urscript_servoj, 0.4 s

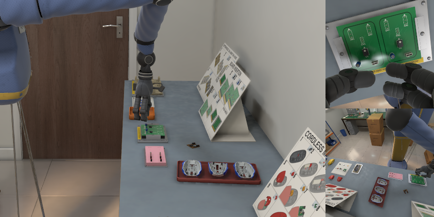R joints 100 2 -121 102 -60 7 -58, 629 133 846, -4 -4 -100, -40 -91 5, 12, tips 0 -18 159, 15 18 162, -15 16 160. Torso joints 742. Base. Camera 328 -2058 1554, 17 94 -29, 99 -17 2
servoj([1.7495, 0.0315, -2.1113, 1.7761, -1.0457, 0.1143, -1.0150])
rq_move(234)
set_thumb([0.000, -0.018, 0.159])
set_index([0.015, 0.018, 0.162])
set_middle([-0.015, 0.016, 0.160])
set_torso([0.742])
set_base([0.000, 0.000, 0.0000])

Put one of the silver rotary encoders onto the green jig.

servoj([1.7222, 0.1517, -2.0800, 1.8829, -1.1103, -0.0434, -0.3940])
rq_move(235)
set_thumb([0.000, -0.019, 0.159])
set_index([0.015, 0.017, 0.161])
set_torso([0.743])
set_base([0.000, 0.000, 0.0004])
